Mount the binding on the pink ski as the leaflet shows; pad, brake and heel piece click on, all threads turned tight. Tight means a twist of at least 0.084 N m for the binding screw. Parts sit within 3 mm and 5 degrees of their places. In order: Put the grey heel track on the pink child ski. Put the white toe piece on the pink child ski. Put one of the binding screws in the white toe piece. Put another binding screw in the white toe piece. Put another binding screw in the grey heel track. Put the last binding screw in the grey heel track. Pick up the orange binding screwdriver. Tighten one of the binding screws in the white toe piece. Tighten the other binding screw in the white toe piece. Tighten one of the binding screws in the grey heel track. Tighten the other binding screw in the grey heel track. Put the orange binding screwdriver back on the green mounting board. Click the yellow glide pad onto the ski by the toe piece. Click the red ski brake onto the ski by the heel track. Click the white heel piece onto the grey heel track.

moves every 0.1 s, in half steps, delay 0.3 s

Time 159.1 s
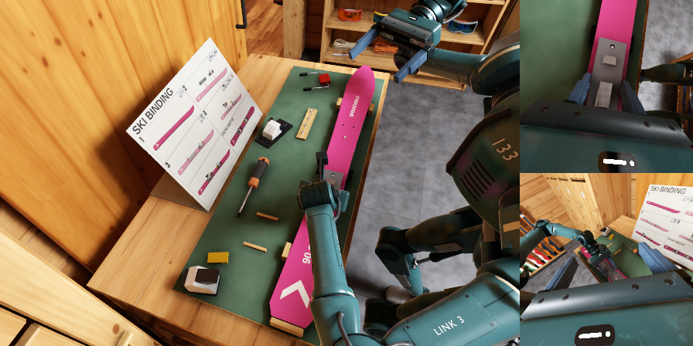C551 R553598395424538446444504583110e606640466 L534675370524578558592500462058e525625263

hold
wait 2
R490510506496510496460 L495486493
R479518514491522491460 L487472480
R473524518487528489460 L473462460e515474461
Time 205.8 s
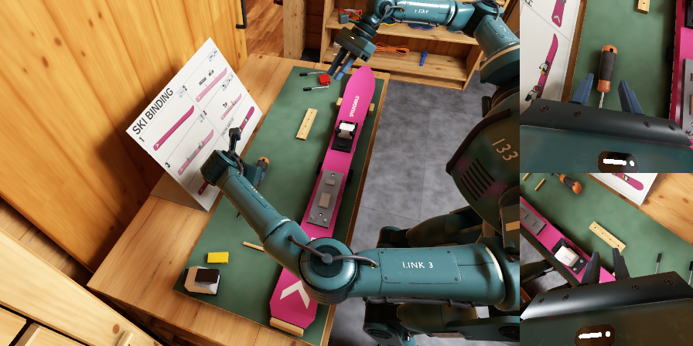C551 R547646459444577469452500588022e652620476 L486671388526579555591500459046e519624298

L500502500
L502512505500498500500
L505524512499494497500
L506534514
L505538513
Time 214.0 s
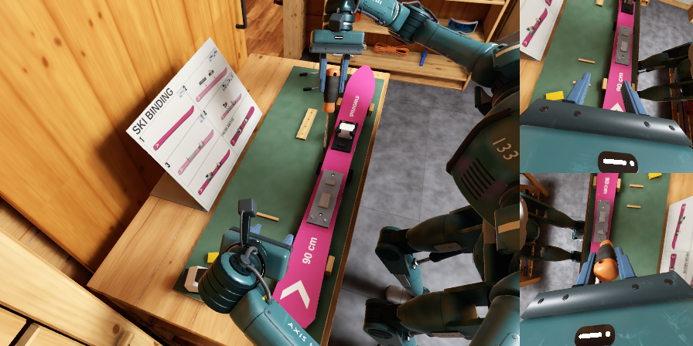C551 R537620407491587452400491503033e596614465 L498644324528570565592500460056e539622241

R533502550526474502500e528468512 L494506486
R533502550526474502500e530466511
R531504549524476501500e533470510
R530504548524476501500e535472511
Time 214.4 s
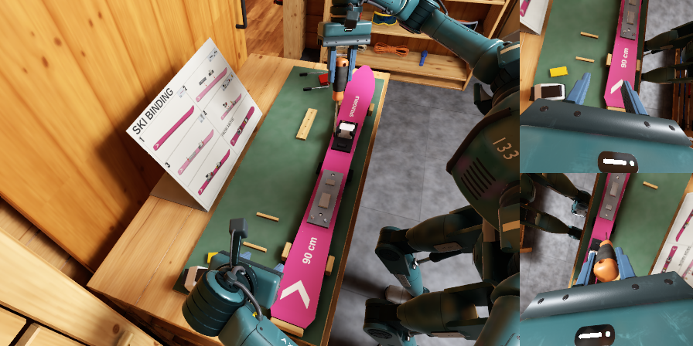C551 R544620418497594467402491483033e601608467 L494647313526579556591499459056e540619239

R530508548524474501500e533478510
R527518545523476503500e537484511
R524536541521478502500e541486511
R517544529515484501500e536488509
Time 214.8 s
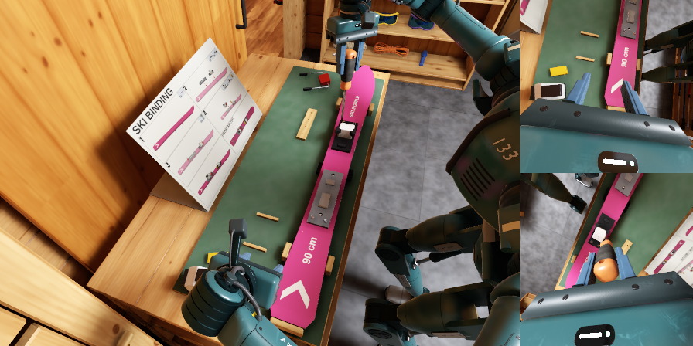C551 R550622429500599485407494464033e608602470 L493647313526579556591499459056e539620240

R509540513506492501500e520500505
R501528503502476501500e507506504
R500514500502442501500e497508501
R500502500502416501500e497508501
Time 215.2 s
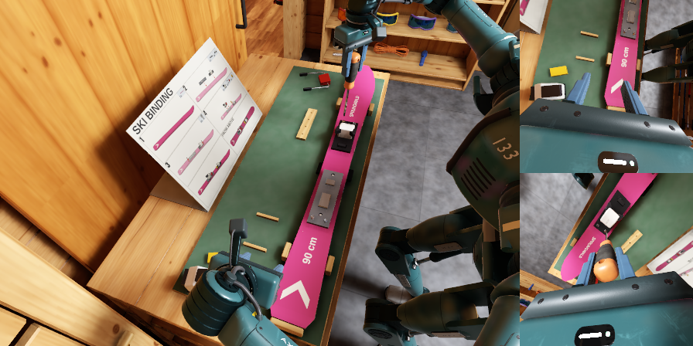C551 R555629436500600498413499450033e616599472 L494647313526579556591499459056e539619240

R501498498500408500500
R501498498500428500500
R500500500500466500500
hold
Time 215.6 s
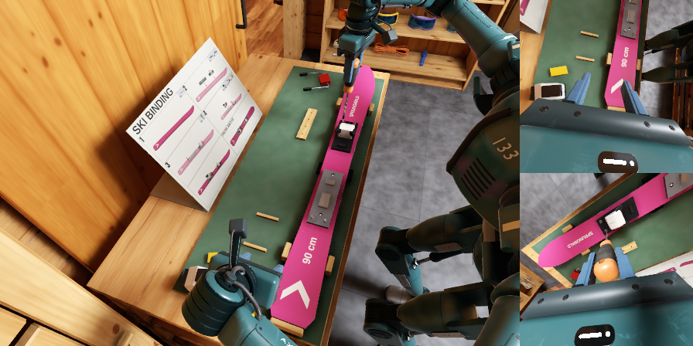C551 R555632436499600499445499417033e617600473 L494647313526579556591499459056e539619240

hold
R500500500500500500500
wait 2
R501502498500506500500
R499506497501512498500
R499508497
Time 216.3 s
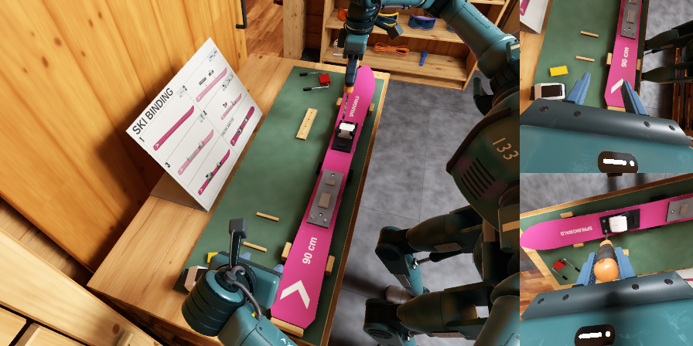C551 R555632436500600499466499406033e616601473 L493647313526579556591499459056e539619240

R500508500
R500508500
R500510500498508499500
R498508499500546500500e506494501
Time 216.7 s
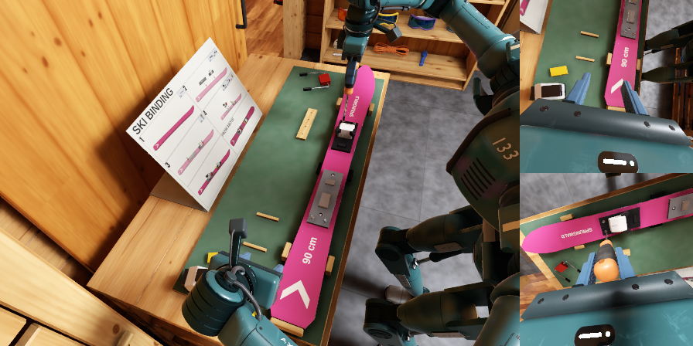C551 R555633436500600500461500408033e616601472 L493647313526579556591499459056e539619240

R498508499499580502500e511490501
R500506500499562502500e506496501
hold
hold
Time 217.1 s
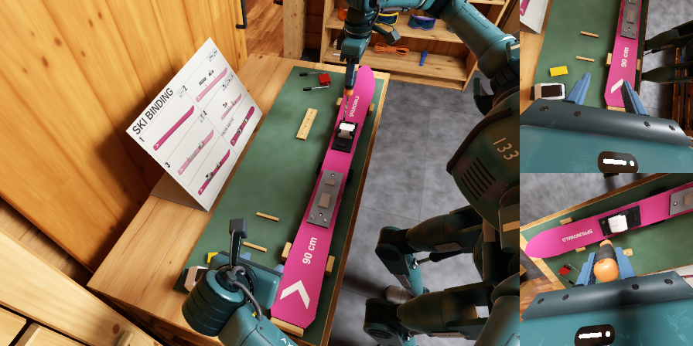C551 R555634436501600500449500414033e616601472 L494647313526579556591499459056e539619240

hold
R497506501500546500500
R497506501500590500500
R499506502499608502500
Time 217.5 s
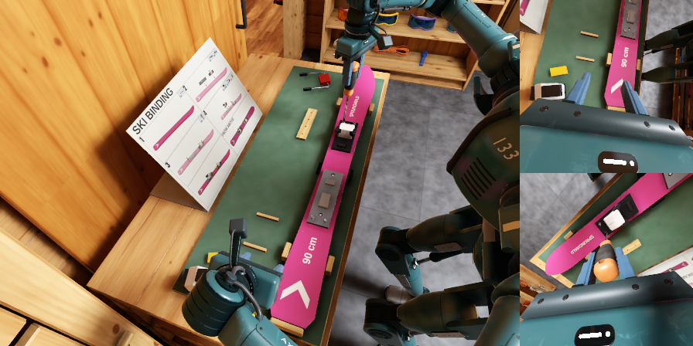C551 R555634436500600499427500431033e617600473 L494647313526579556591499459056e539619240

R499506502499610502500e511492501
R499506502500608500500
R497506501500608500500
R500506500500610500500
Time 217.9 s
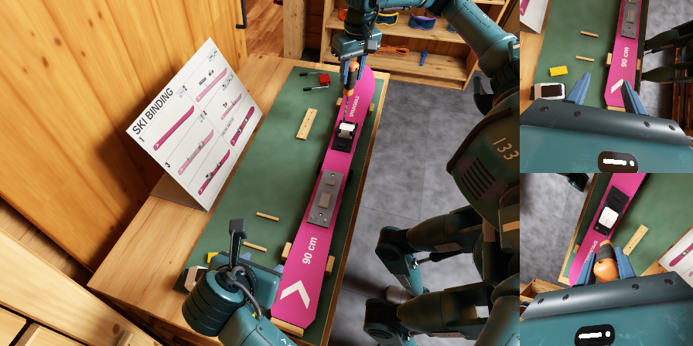C551 R555634436500600499403500476033e617600473 L494647313526579556591499459056e539619240

R500506500500608500500e507488499
R499506502500610500500
R499506502500608500500
R500506500500610500500
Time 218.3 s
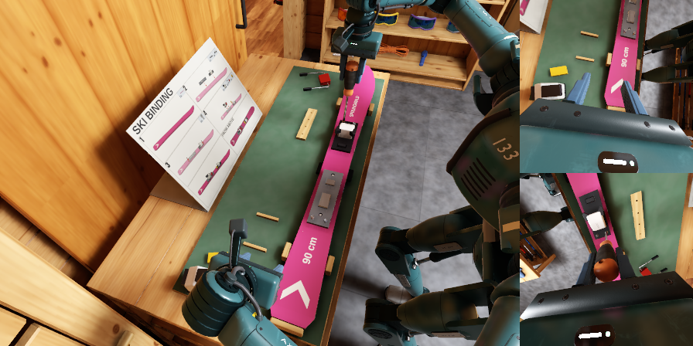C551 R554634436500600499416500554033e618598472 L494647313526579556591499459056e539619240

R502504501502608501500
R502504501500608500500e507490499
R501504503500608500500
R500504500500608500500
